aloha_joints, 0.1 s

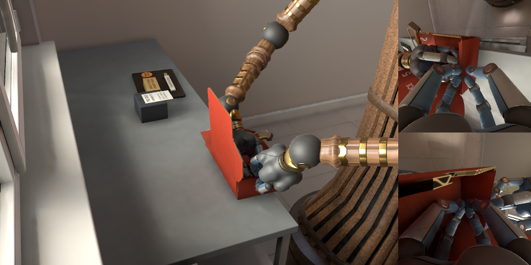R joints 46 35 -98 79 99 -45 -36, 592 104 819, 1 88 -48, 71 33 62, 3, tips 0 -12 179, 12 0 180, 1 11 180, -11 0 179. L joints 64 63 -114 98 94 -49 -19, 587 148 872, 0 -62 -78, -70 56 -45, 19, tips 0 18 179, 20 -4 179, 3 -21 180, -16 -4 179. Torso joints 478. Base. Camera 1089 982 1675, -28 -78 -56, -94 33 0
[1.113, 1.096, -1.991, 1.715, 1.632, -0.857, -0.325, 0.10, 0.000, 0.018, 0.179, 0.020, -0.004, 0.179, 0.003, -0.021, 0.180, -0.016, -0.004, 0.179, 0.811, 0.610, -1.703, 1.372, 1.720, -0.790, -0.622, 0.02, 0.000, -0.012, 0.179, 0.012, 0.000, 0.180, 0.001, 0.011, 0.180, -0.011, 0.000, 0.179, 0.478, 0.000, 0.000, 0.000]

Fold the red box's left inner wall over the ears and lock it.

[1.100, 1.093, -2.001, 1.696, 1.632, -0.855, -0.327, 0.02, 0.000, 0.017, 0.179, 0.017, 0.001, 0.178, -0.001, -0.017, 0.179, -0.028, -0.001, 0.184, 0.812, 0.623, -1.713, 1.372, 1.738, -0.784, -0.626, 0.00, 0.000, -0.008, 0.177, 0.005, 0.004, 0.177, 0.000, 0.005, 0.176, -0.007, -0.003, 0.176, 0.477, 0.000, 0.000, 0.000]
